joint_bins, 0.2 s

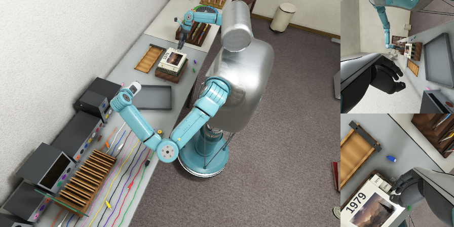R joints 60 62 -59 80 92 -82 99, 484 -355 134, -5 82 -58, 4 -57 -82, 12, tips 16 35 124, 23 62 126, 7 61 126. L joints 27 61 -1 107 114 -73 -94, 468 293 301, 60 -33 -73, 25 94 -21, 15, tips 15 -32 125, 24 -62 125, 6 -62 126. Torso joints 326. Base. Camera 5 820 1110, 22 -51 -83, -88 -46 5

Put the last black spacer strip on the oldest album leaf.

129 129 129 126 129 126 125 34 127 127 129 128 127 128 127 128 128 128 128 128 128 128 128 128 41 128 128 128 128 128 128 128 128 128 128 128 128 128
